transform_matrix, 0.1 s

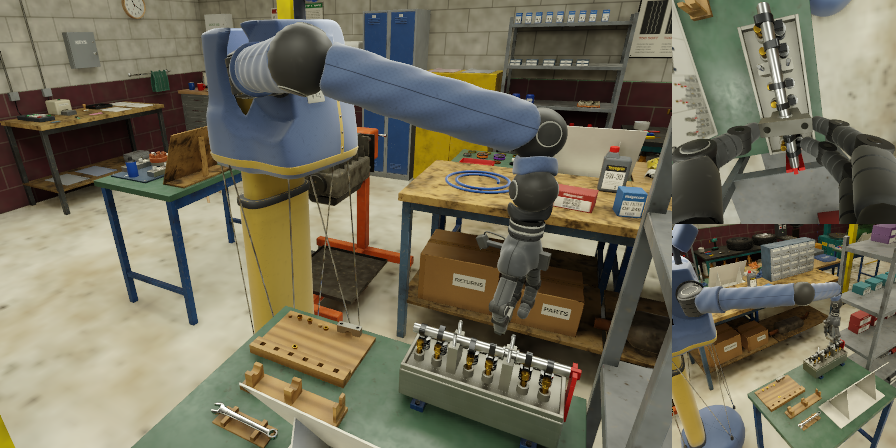R 924 -337 243, -2 0 -100, 5 100 0, 57, tips 0 -41 177, 15 43 178, -15 34 177. Camera 1125 -1098 763, -59 69 -41, 77 64 -2
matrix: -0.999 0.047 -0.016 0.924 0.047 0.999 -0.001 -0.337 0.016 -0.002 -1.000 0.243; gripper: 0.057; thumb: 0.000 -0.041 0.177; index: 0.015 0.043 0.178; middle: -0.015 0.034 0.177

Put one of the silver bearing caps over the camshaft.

matrix: -1.000 -0.023 -0.006 0.944 -0.023 1.000 -0.008 -0.335 0.006 -0.007 -1.000 0.235; gripper: 0.043; thumb: 0.000 -0.035 0.176; index: 0.015 0.033 0.177
